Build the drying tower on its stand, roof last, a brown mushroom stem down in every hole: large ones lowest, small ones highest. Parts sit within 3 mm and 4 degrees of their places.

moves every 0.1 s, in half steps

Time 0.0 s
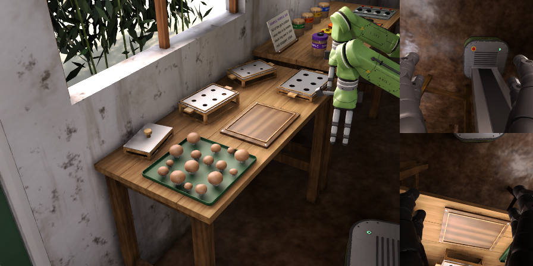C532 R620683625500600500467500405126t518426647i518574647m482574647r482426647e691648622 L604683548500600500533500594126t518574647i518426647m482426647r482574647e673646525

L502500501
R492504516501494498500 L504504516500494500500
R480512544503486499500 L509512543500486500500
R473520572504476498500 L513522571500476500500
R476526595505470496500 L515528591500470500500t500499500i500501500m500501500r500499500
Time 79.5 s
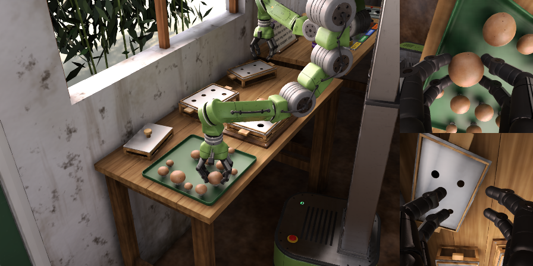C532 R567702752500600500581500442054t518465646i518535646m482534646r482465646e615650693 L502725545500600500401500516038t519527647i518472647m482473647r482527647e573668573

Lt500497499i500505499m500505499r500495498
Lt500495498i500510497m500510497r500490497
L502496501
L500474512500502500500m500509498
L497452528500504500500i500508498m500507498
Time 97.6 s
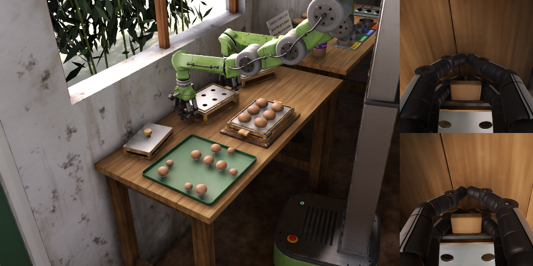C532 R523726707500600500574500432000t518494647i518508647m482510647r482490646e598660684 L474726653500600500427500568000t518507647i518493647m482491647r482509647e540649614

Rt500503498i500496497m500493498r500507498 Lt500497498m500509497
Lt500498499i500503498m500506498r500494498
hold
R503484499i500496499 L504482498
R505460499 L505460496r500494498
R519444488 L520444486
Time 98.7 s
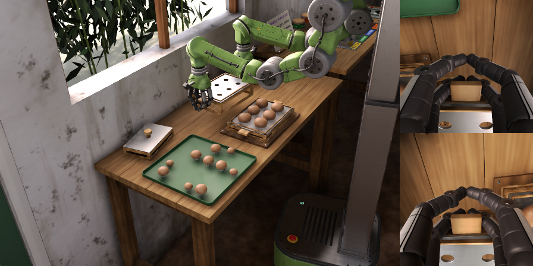C532 R538708697499600501575501434000t518494646i518507646m482509647r482491646e612658679 L490708641499600500425499566000t518507646i518494646m482491647r482508647e557658604

R570458453498494499500 L580458445
R572466450500494500500 L581466443499496497500
R576478447 L587478440499494497500
R577486446499496497500 L589486437
R579496447498494499500 L589496437499496497500
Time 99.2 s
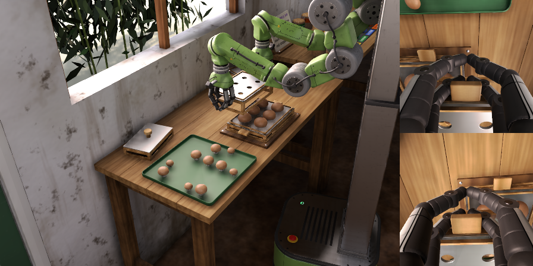C532 R558700682500600501579501438000t518494646i518507646m482509647r482491646e631657675 L513700624499600501422499562000t518507646i518494646m482491647r482508647e578659592

R579502447498494499500 L587502440499494497500
R571510452498494499500 L580510445
R556520461e557498506 L566522456497496498500
R540532473499498497500 L546532469
R524538484 L527538481
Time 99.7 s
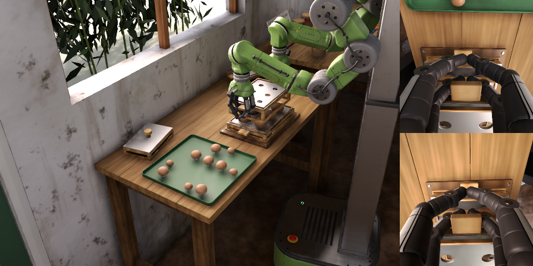C532 R573705672500600501581500441000t518494646i518507646m482509647r482491646e648657675 L530705613500600500419500559000t518507646i518494646m482491647r482508647e596662582

R511530493 L512530491
Rt500502499i500497498 L504516498
R501502498
hold
hold
R502502501 L503502499502500501500
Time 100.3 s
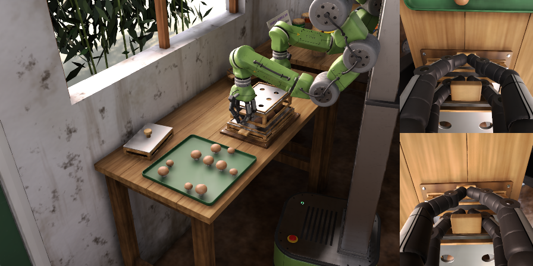C532 R574708672500600500581500441000t518494646i518508646m482509647r482491646e649659676 L531708612500600499419501559000t518507646i518494646m482491647r482508647e598664581

R502506501 L503508499
R503512499497500501500i500496499 L501510498498500499500
R501518498496500500500 L500510500495500497500
R500516500496500500500 L500508500
R502512501 L502506501498500499500
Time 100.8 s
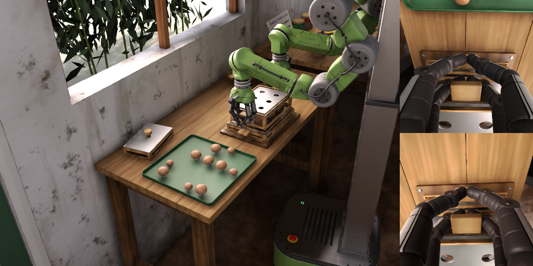C532 R574712672501600498581498441000t518494646i518507646m482509647r482491646e649660675 L531711612501600498419502559000t518507646i518494646m482491647r482508647e598665581

R501504503498500499500 L501504503
R501502503500500500500 L501502503
R502502501503500502500 L502506501503500502500
R503504499505500503500m500495498r500505498 L503512499505500503500t500499499i500502499
R504504498t500495501i500504500m500502500r500498500 L504512498t500506500i500495500m500498499r500502499
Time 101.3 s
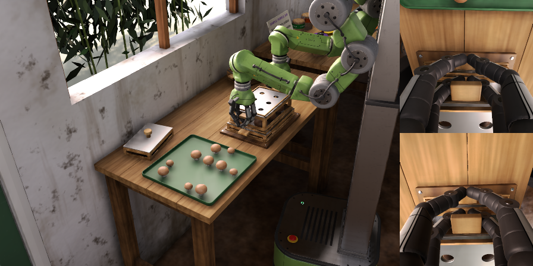C532 R574714672500600499581499441000t518494646i518507646m482509647r482491646e650661675 L531713613500600499419501559000t518507646i518494646m482491647r482508647e599666581

R502502497503500502500t500481501i500517501m500516501r500484501 L502506497502500501500t500518501i500482501m500484500r500516500
Rt500477500i500526500m500525500r500476500 Lt500526501i500473501m500475500r500525500
Rt500477500i500524501m500523500r500477500 L503500499t500522500i500476501m500477500r500524500
Ri500515500 Lr500515500
Rt500493500 Lm500494500
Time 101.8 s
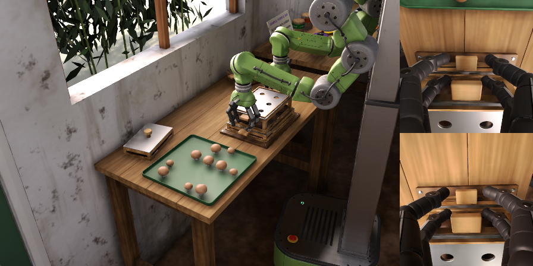C532 R574714672499600501581501441046t518469647i518531647m482531647r482469647e650661676 L531714613500600500419500559048t518533647i518469647m482469647r482531647e599666580

Rr500498500 Lt500501500
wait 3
L500500500
L500502500
hold
hold
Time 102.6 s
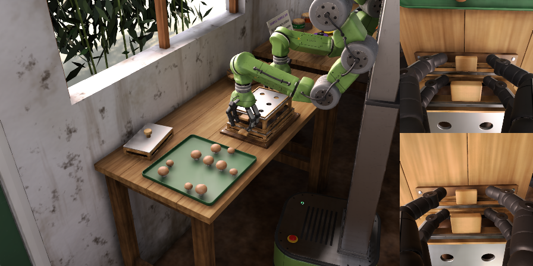C532 R574714672499600501581501441054t518465647i518535647m482535647r482465647e650661676 L531715613500600500419500559053t518535646i518465647m482465647r482535647e599666581

hold
R502472501 L500468500
R498444503 L496438500502498501500
R484424511 L477422503502494501500
R469422521 L455432506501486498500t500497500i500503500m500503500r500497500
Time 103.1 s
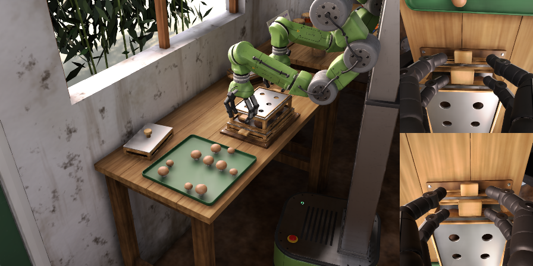C532 R572702674499600501581501441054t518465647i518535647m482535647r482465647e648658675 L528702613499600501417499556053t518535646i518465647m482465647r482535647e597663582

R445446542 L427474501499478497500t500498500
R426480558499500497500 L412526491498474499500t500495500i500508499m500508499r500492499e432506524
R420500571 L412554468500472500500t500499500i500501500m500501500r500499500e442516514
R426504577 L422558447502470501500t500495499i500506499m500506499r500494499
R436504583 L445556428501472503500t500499500i500499500m500499500r500501500
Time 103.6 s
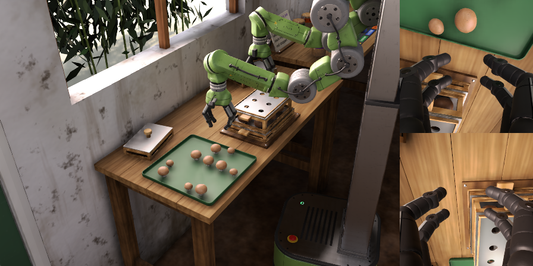C532 R553698691501600500581499441054t518465647i518535647m482535647r482465647e628655675 L507710606501600501406501535042t518530646i518471646m482471646r482529646e580663587

R448502587 L467550422499474502500i500499500
R462504594 L486542431499478502500t500502501
R474504601 L494532448499484502500
R491506604 L499516471
R504506605 L501504491499498502500
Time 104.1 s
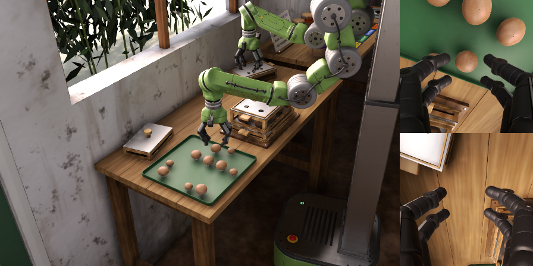C532 R546699716501600500581499441054t518465647i518535647m482535647r482465647e614653682 L503719592501600501402501521045t518531647i518470646m482470646r482530646e579666584

R523506602
R538506600
R551504594
R557504588
R559504580
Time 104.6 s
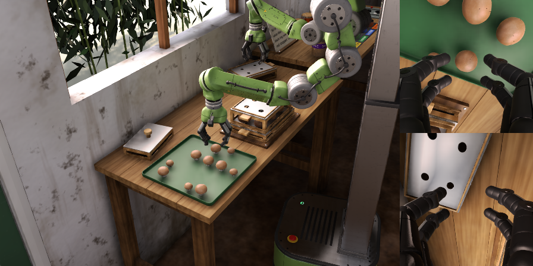C532 R557701741500600500581500441054t518465647i518535647m482535647r482465647e613653690 L503719592500600500402500521046t518531647i518470646m482470646r482530646e579667584

R558504570
R551504554
R540502538
R522500518
hold
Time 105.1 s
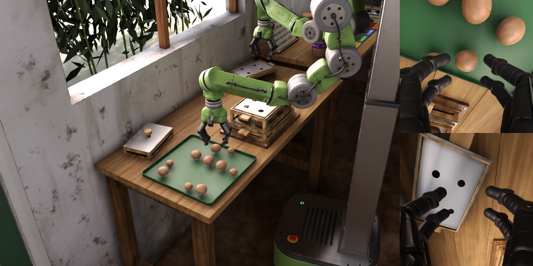C532 R567702752500600500581500441054t518465647i518535647m482535647r482465647e615652693 L503719593500600500402500521046t518531647i518470646m482470646r482530646e579667584

R501500498
R501500498500500500500
L501502498t500496499i500502500m500502500r500498500
L501514498t500497499
L503528499t500494499i500508499m500507499r500493499
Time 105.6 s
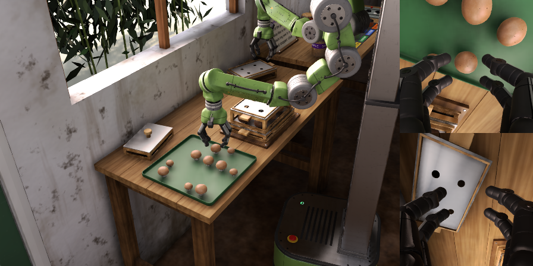C532 R567702752500600500581500441054t518465647i518535647m482535647r482465647e615652693 L503721592500600500402500521041t518528646i518471646m482471646r482529646e579667584

L503534499t500497500i500503500m500503500r500497500
L501528498i500504500m500503500r500496500
L501518498i500501501m500500501r500500501
L501508498t500496501i500504501m500503501r500496501
Lt500496500i500504500m500504500r500496500
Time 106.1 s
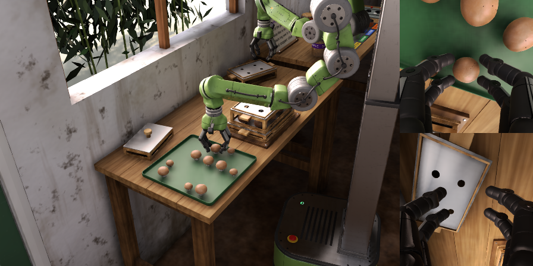C532 R567702752500600500581500441054t518465647i518535647m482535647r482465647e615652693 L503726592500600500402500521031t518524647i518477647m482475647r482524647e580669584

Lt500495500i500506500m500505500r500495500
Lt500495500i500506500m500505500r500495500
Lt500495500i500505500m500505500r500495500
L503500499t500495500i500506500m500505500r500495500
Lt500497500i500500499m500502500r500500499
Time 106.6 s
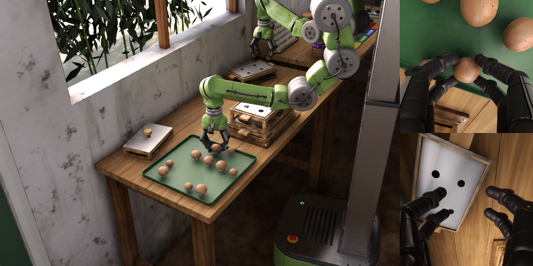C532 R567702752500600500581500441054t518465647i518535647m482535647r482465647e615652693 L503726592500600500402500521020t518518647i518482647m482481647r482519647e580669584

Lt500497499i500506498m500505498r500494498
Lt500495498i500510496m500508497r500490497
L504486505499496502500
L509464517499492502500r500492498
L520446537500484500500
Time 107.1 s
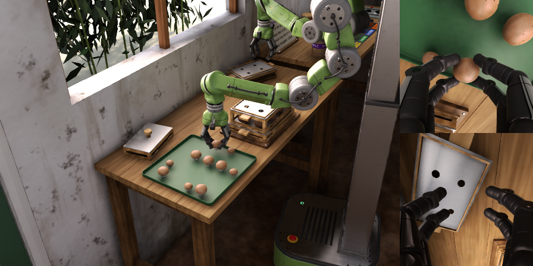C532 R567702752500600500581500441054t518465647i518535647m482535647r482465647e615652693 L504722595500600500401500517017t519517646i518484646m482482646r482517646e581668584

L531438561500474500500i500507498
L541438576501468498500
L543438580501466498500
L546438579501464498500
L549438578501464498500
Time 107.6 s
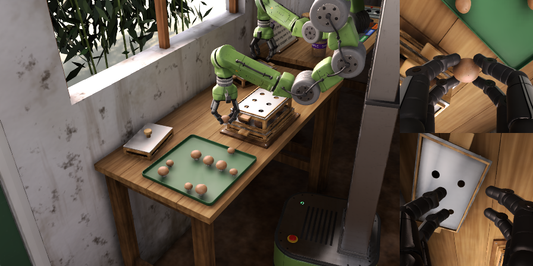C532 R567702752500600500581500441054t518465647i518535647m482535647r482465647e615652693 L515705615499600500401499488016t519517646i518484646m482483646r482517646e584665587

L551438577501464498500
L553438576501464498500
L555450575501464498500
L560474575501462498500
L562492575501462498500
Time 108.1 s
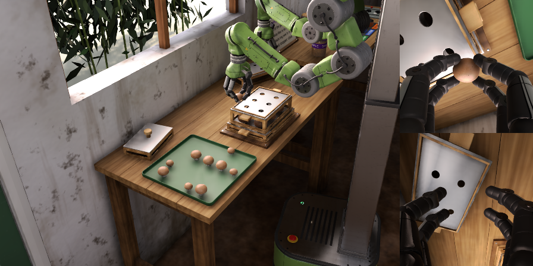C532 R567702752500600500581500441054t518465647i518535647m482535647r482465647e615652693 L529694635500600500410499456016t519517646i518484646m482483646r482517646e586659590

L565502571501462498500
L566504570501464498500
L568506569502464501500
L570506565502464501500
L568504562503464499500
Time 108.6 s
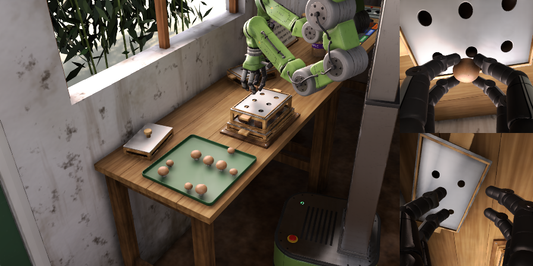C532 R567702752500600500581500441054t518465647i518535647m482535647r482465647e615652693 L545695651499600499427499431016t519517646i518484646m482483646r482517646e588661593

L560508552501468498500
L546516537501476498500
L527516521501486498500
L512508507
Le507464485
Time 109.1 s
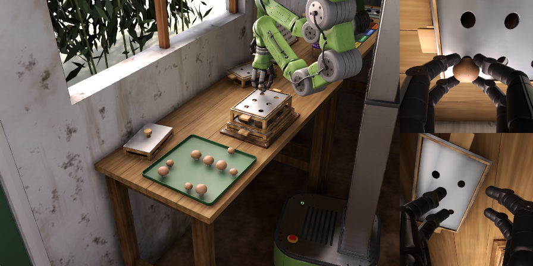C532 R567702752500600500581500441054t518465647i518535647m482535647r482465647e615652693 L555698661500600499441499419016t519517646i518484646m482483646r482517646e588663597

hold
hold
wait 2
R501498498 L500498496t500495498
Le509462485
hold
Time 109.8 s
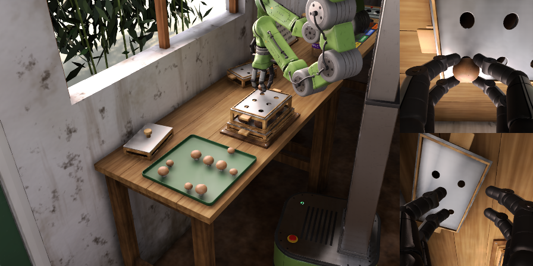C532 R567702752500600500581500441054t518465647i518535647m482535647r482465647e615652694 L555698660500600500441500419016t519516646i518484646m482483646r482517646e588663596

L501500498
Le508462486
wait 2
L502502497
L502506497
L499510497e502504497
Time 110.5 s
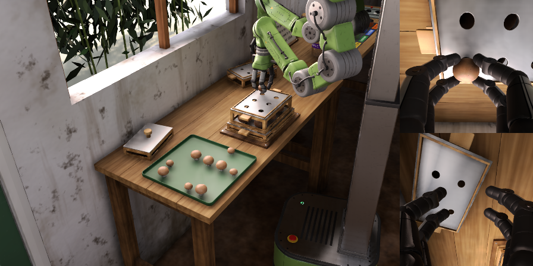C532 R567702752500600500581500441054t518465647i518535647m482535647r482465647e615652694 L555699660500600499441500419016t519516646i518484646m482483646r482517646e588664596

L499514497e503504495
L501516498e503504495
L501514498t499497498i500505498m500505498r500495498e502504497
L501508498t500499500i500502500m500502500r500498500e502502497
L502506497t500501500i500499500m500499500r500501500e502500497
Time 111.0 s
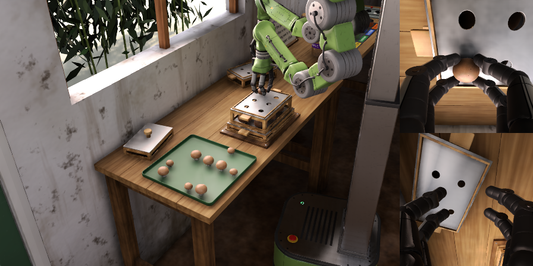C532 R567702752500600500581500441054t518465647i518535647m482535647r482465647e615652694 L555703660500600500441500419017t519517646i518484646m482483646r482517646e589665596

Lt500501500r500501500
Lt500502500i500498500m500498500r500502500
Lt500502500i500497500m500497500r500502500
Lt500506500i500493500m500494500r500506500
Lt500507500i500491500m500492500r500507500
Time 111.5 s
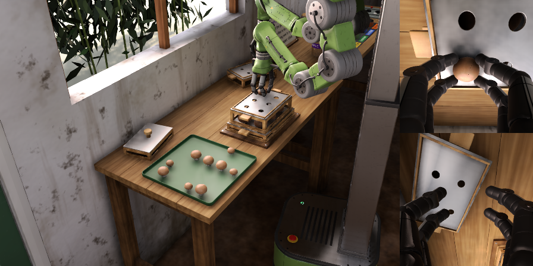C532 R567702752500600500581500441054t518465647i518535647m482535647r482465647e615652694 L555703660500600499441500419022t519519646i518481647m482480646r482520647e589665595

Li500493500m500495500
Li500497500
hold
hold
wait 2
L496470495
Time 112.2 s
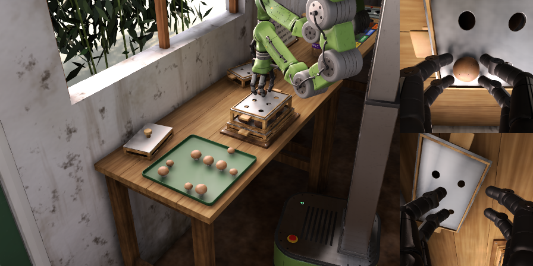C532 R567702752500600500581500441054t518465647i518535647m482535647r482465647e615652694 L555703660500600499441500419036t519526646i518474647m482474646r482526647e589665595

L485444486
L461442467
L438460449t500503500i500497500m500497500r500503500
L421486434t500505500i500495500m500495500r500504500
L419506426i500496500r500504500
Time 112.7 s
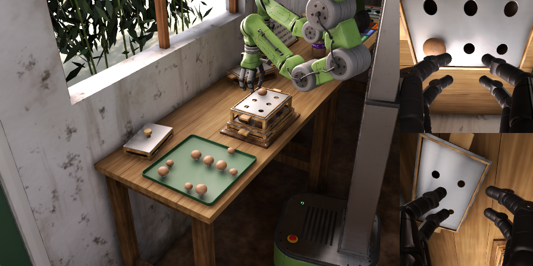C532 R567702752500600500581500441054t518465647i518535647m482535647r482465647e615652694 L541693649501600500441500419043t519529646i518471647m482471646r482529647e587657593

L420518419
L423518419
L427518416
L430520414
L435522410
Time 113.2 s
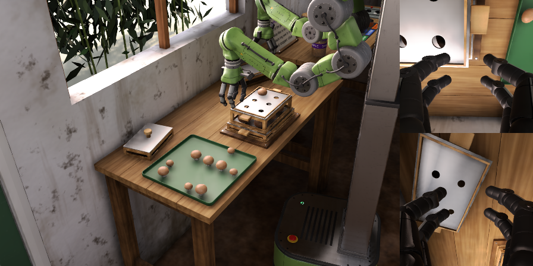C532 R567702752500600500581500441054t518465647i518535647m482535647r482465647e615652693 L521698627501600500441501419045t519531646i518469647m482469646r482531647e584659590

L439526407
L442530407
L447534405
L451536403501500503500
L454536402
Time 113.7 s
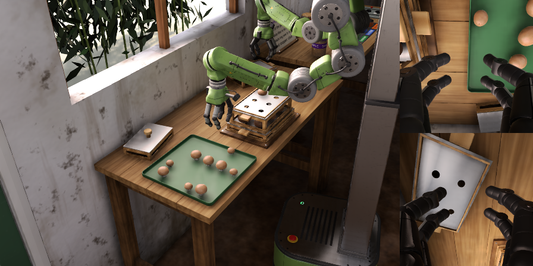C532 R567702752500600500581500441054t518465647i518535647m482535647r482465647e615652693 L506707603500600501441501419045t519531646i518469647m482469646r482531647e580662586

L459536401
L462536400
L468534402
L472532406
L481530426
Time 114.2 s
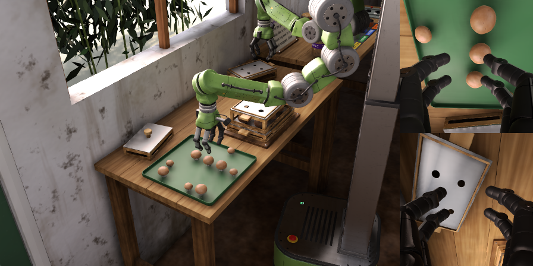C532 R567702752500600500581500441054t518465647i518535647m482535647r482465647e615652693 L498715580500600501441501419045t519531646i518469647m482469646r482531647e574664581

L489526449
L495516474
hold
hold
L502500501
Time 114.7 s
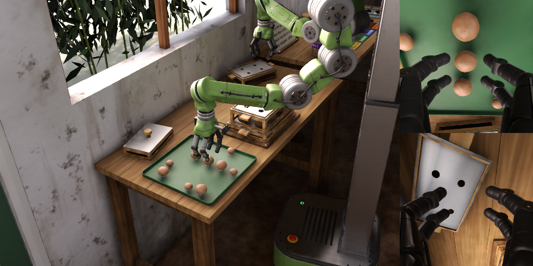C532 R567702752500600500581500441054t518465647i518535647m482535647r482465647e615652693 L496719573500600501441500419045t519531646i518469647m482469646r482531647e573665580

L502502501t500498500i500503500m500502500r500497500
L500514500t500496500i500505500m500505500r500495500
L500528500t500496500
L500534500i500505499m500505500r500495499
L502530501i500502500m500501500r500498500
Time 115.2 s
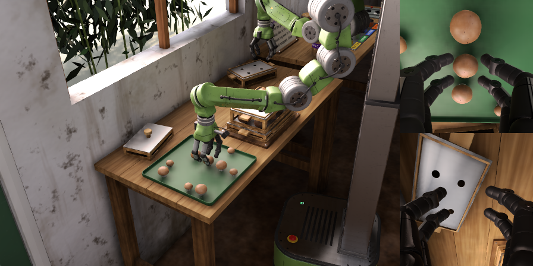C532 R567702752500600500581500441054t518465647i518535647m482535647r482465647e615652693 L496724573500600501441500419036t519527646i518475646m482474646r482525647e573666580

L503518499t500496500i500505500m500505500r500495500
L503508499r500495500
Lt500496500i500505500r500495500
Lt500496500i500505500m500505500r500495500
Lt500496500i500505500r500495500
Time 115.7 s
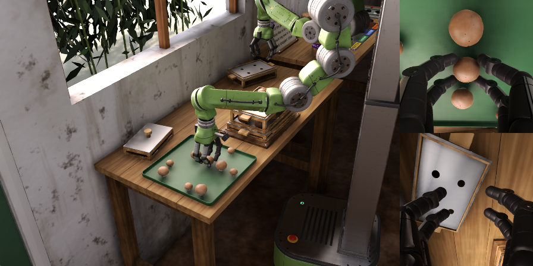C532 R567702752500600500581500441054t518465647i518535647m482535647r482465647e615652693 L496726573500600500441500419025t519521646i518480647m482480646r482519647e573667580

Lt500496500i500505500m500504500r500495500
Lt500496500i500500499m500505500r500500499
Lt499500500i500502499m500501500r500498499
Lt500497499i500508498m500506498r500493498
Lt500495498i500511497m500508497r500489497
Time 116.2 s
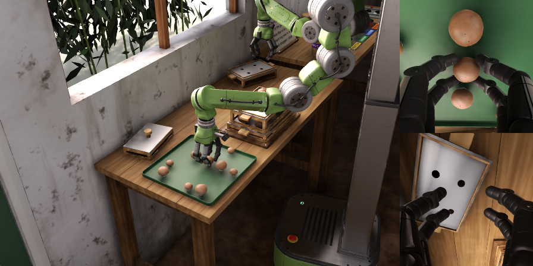C532 R567702752500600500581500441054t518465647i518535647m482535647r482465647e615652693 L496726573500600500441500419020t519519646i518483647m482482646r482518647e573667580

Lr500490497
L502498501i500508497
Lm500506498
hold
hold
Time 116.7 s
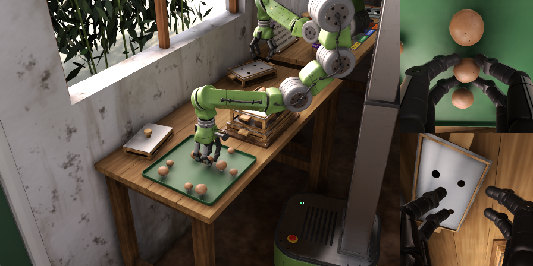C532 R567702752500600500581500441054t518465647i518535647m482535647r482465647e615652693 L496726573500600500441500419018t519518646i518484646m482483646r482516646e573667580

L505476515
L512454535
L520444563
L528448585
L536450596
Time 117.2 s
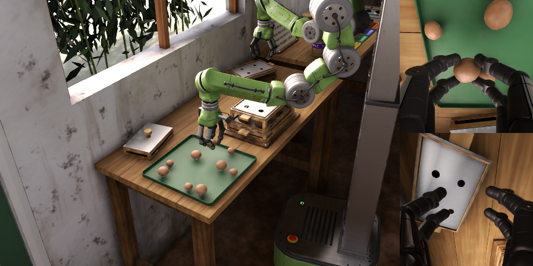C532 R567702752500600500581500441054t518465647i518535647m482535647r482465647e615652693 L500715588499600500441499419017t519518646i518484646m482483646r482516646e576665583

L540452596
L546452595501500498500
L550450591
L554450588
L560452587i500506498
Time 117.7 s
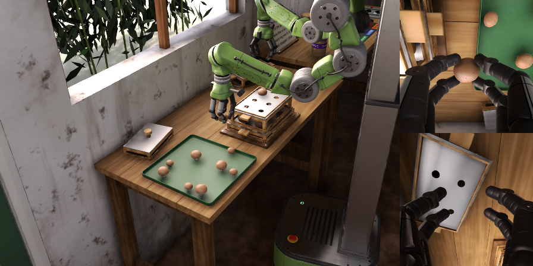C532 R567702752500600500581500441054t518465647i518535647m482535647r482465647e615652693 L513702612499600500441499419017t519518646i518484646m482483646r482516646e582662587

L566452584
L571454580
L579468575
L584486574
L591498571
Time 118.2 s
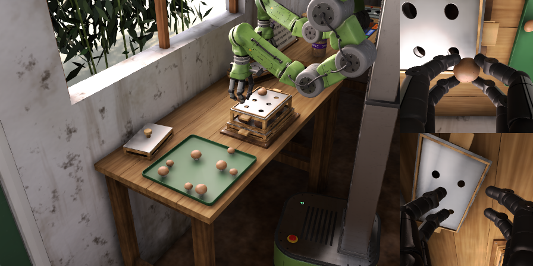C532 R567702752500600500581500441054t518465647i518535647m482535647r482465647e615652693 L533694633499600500441499419018t519518646i518484646m482483646r482516646e589659587

L595502564
L601504558
L603506555
L602506547
L599506541
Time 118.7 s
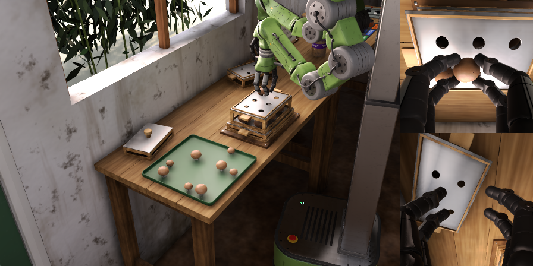C532 R567702752500600500581500441054t518465647i518535647m482535647r482465647e615652694 L559695647499600500441499419018t519518646i518484646m482483646r482516646e594661585

L579512528
L555518517
L528514508
L511506502
hold
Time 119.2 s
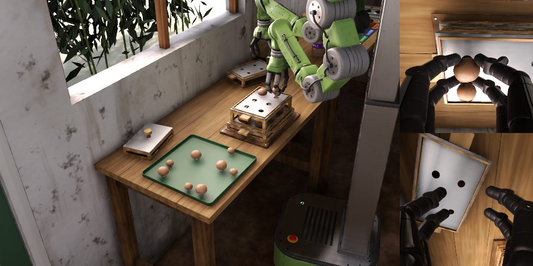C532 R567702752500600500581500441054t518465647i518535647m482535647r482465647e615652694 L568698651500600500441500419018t519518646i518484646m482483646r482516646e595664584

hold
L502502497
L502508497
L502512497e501502498
L499514497e501502498
L501516498e502502497
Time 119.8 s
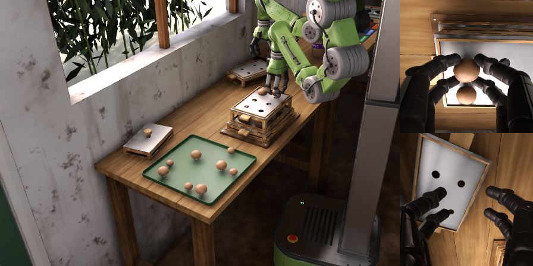C532 R567702752500600500581500441054t518465647i518535647m482535647r482465647e615652694 L568701651500600500441500419018t519518646i518484646m482483646r482516646e595665583

L501514498t500497499i500504499m500505498r500494498e502504497
L502510497t500499500i500501500m500502500r500498500e502500497
L502506497t500501500i500499500m500499500r500501500e501500498
Lt500502500i500499500m500499500r500501500e500500500
L501500498t500502500i500498500m500498500r500502500
